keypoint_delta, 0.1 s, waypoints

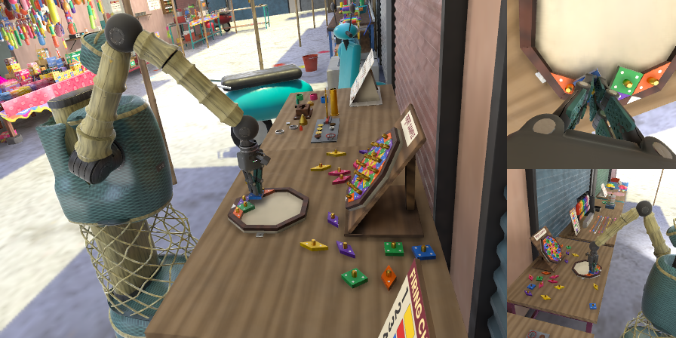R -92 648 1264, -1 100 1, -85 -1 -52, 6. Base. Camera 707, -6 41 91, 99 15 0

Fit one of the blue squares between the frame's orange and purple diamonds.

R500501500495500496505500503 B500500500
